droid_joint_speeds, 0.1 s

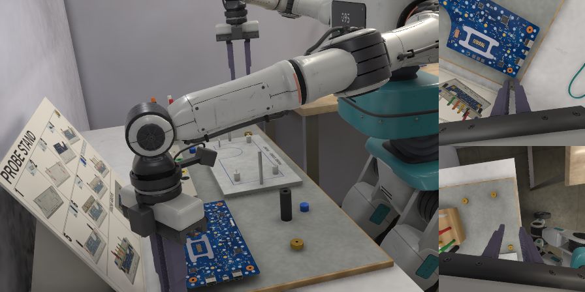R joints 103 78 -87 121 101 -103 -35, 352 -348 164, 0 0 -100, -98 18 0, 36. L joints 91 40 -109 36 -74 80 -146, 594 472 28, 0 0 -100, -64 77 0, 12. Torso joints 309. Base. Camera 550 1031 461, -7 -93 -35, -99 11 -9

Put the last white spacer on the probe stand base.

[0.00, 0.01, 0.00, 0.01, 0.00, 0.00, 0.00, 0.72, 0.31, 0.11, 0.00, 0.27, -0.07, 0.23, 0.16, 1.00, -0.001, 0.000, 0.000, 0.00]
